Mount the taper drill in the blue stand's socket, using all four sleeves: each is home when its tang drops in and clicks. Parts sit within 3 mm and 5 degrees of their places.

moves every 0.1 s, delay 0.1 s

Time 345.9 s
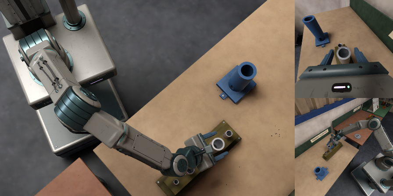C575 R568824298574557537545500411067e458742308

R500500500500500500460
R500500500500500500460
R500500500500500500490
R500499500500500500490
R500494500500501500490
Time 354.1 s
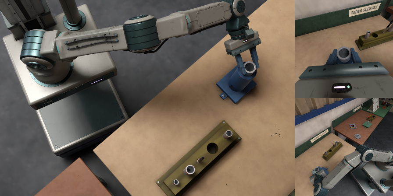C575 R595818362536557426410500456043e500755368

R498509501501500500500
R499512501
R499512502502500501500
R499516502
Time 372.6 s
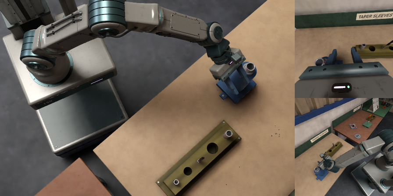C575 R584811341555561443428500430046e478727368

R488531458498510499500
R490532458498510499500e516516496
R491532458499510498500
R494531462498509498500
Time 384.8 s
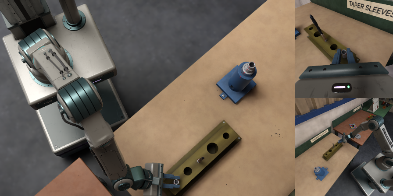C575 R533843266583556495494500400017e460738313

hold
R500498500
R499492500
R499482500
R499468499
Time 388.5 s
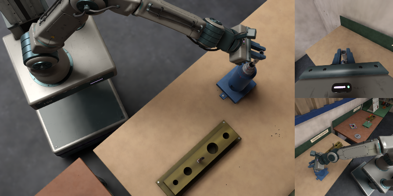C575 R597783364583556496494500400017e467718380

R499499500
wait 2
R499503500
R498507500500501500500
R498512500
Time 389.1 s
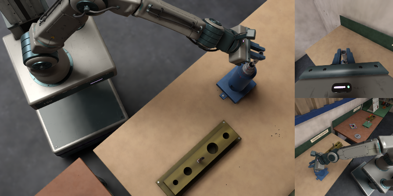C575 R596784364583556495494501400017e467718379

R499515500
R500518500
R500521500
R500528500
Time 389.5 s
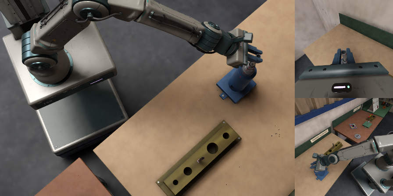C575 R596791364583556495493500400017e468719376

R500533499
R500528499501499500500
R499520500
R499516501500500501500
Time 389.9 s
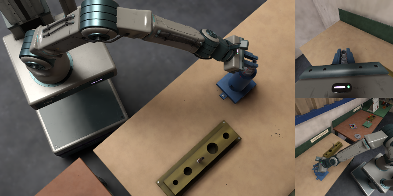C575 R596803364583556495494501400017e473723363

R500517501500500502500
R500517501500500503500
R500521500
R500522500
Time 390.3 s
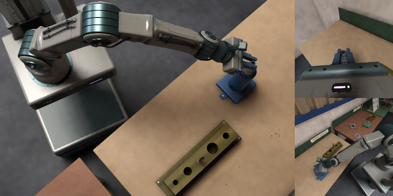C575 R596805364583556495493500400017e475725360

hold
hold
R500512500501499504500
R500503500501499502500
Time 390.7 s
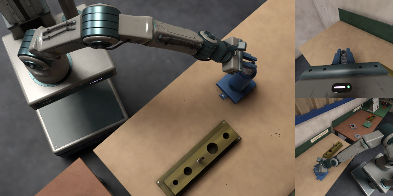C575 R596805364583555495493500400017e475725359

R500497500500500501500
R500493500
R500492500
hold
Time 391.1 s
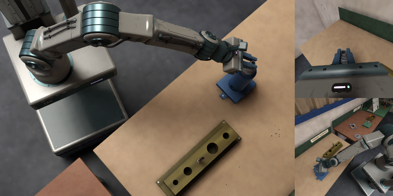C575 R596805364582557495494501400017e474724360

hold
R500492500500500499519
hold
hold
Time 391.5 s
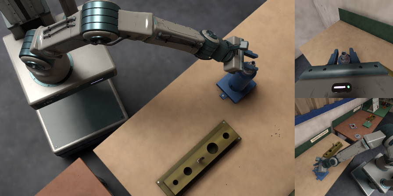C575 R596803364583556495494501400036e473724361

hold
R498498500
R494490500500502500500
R488488495500505500500
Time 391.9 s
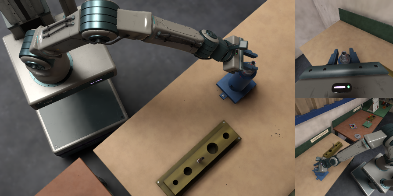C575 R596802364583556495493501400036e473723362

R481492486500508500500
R474502473500512501500
R471512464500516501500
R470519460500517501496e494496501
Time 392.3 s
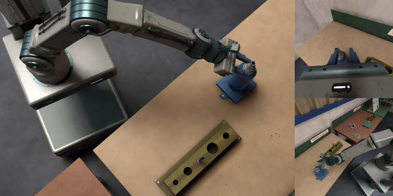C575 R587800356581557484480501402036e467719366

R471524458500518502500e499500499
R472525458500518501500e502502496
R472526458500518501500
R473527457500518501500
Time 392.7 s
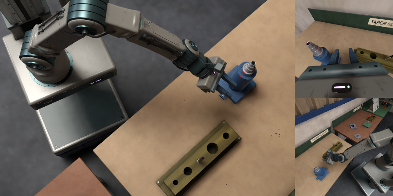C575 R575810339573558464455501411032e466718365

R474527458501518501500
R475528458501517501500
R476528458500517501500
R477529458500518501500
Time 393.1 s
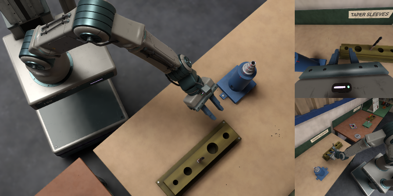C575 R564822321561559447434501425032e470721361

R479529458501518501500
R480528457501518501500e519518491
R482528456501518501500e520520490
R486527458501517501500e520523488
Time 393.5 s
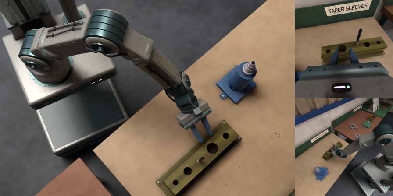C575 R555834302544561434417501445032e477728356

R490525460501517501500
R495520467500516501500
R499514476500513500500
R501508483500509500500
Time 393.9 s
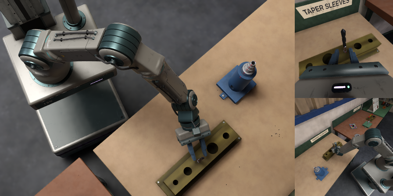C575 R552844287526562426406500466032e485737351

R502504490
R502502495
hold
hold
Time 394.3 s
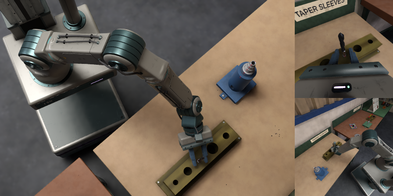C575 R553846283522562425404500471032e488742349

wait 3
R499499501500500500491
R499498502500500500468
hold
hold
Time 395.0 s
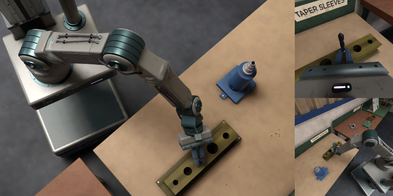C575 R553846284522562425404500471009e488741349

R500500500
R500499500
R500492500500499500500
R500483500500497500500
R500469500500493500500
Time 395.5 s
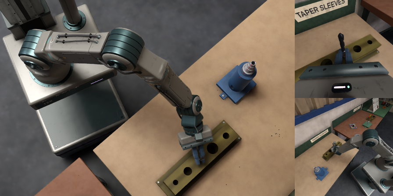C575 R553844284523562425405500470009e487741349

R501457500500489500500
R501450503500485500500
R503449506501483500500
R508451513500482499500
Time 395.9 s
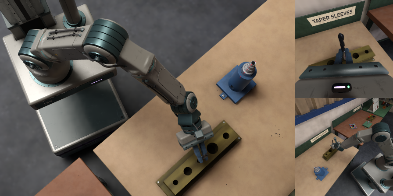C575 R553826285536562430411500454009e477729350

R512454521499481499500
R516458529498481499500
R518461532498481498500
R520466536498481497500
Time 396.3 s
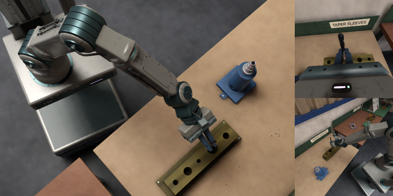C575 R559807294555560442427500432009e463718353

R521469538498482497500
R522472540498482497500
R523473542498481497500
R523476542499481498500
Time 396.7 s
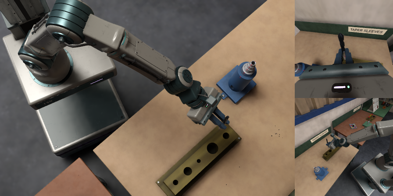C575 R568794311571556457448500415009e456713357

R523478543500481499500
R524480544500481500500
R524482544501482501500
R525482545501482503500
